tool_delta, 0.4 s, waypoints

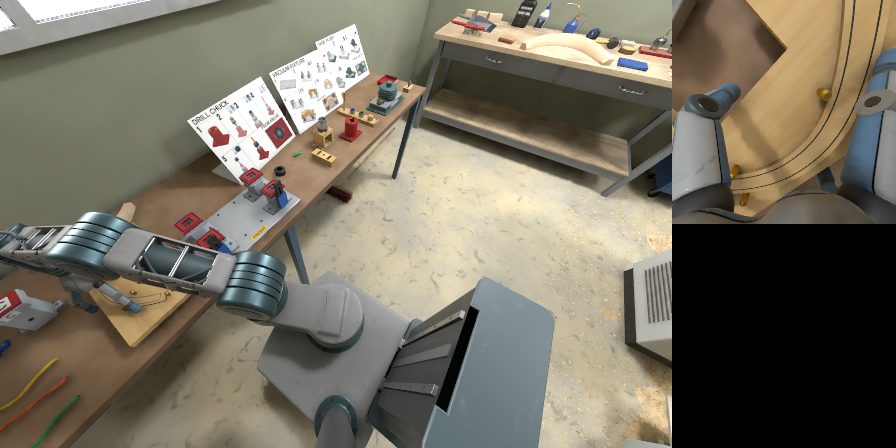R -676 686 242, 2 100 4, -58 4 -81, 150, tips 0 -85 158, 128 0 134, 0 85 157, -127 0 135. Base. Head -55 55. Camera 1545, 0 82 57, 100 0 0

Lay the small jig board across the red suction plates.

R500498506500500500475t500513500i496500504m500486500r502500502 B500500500
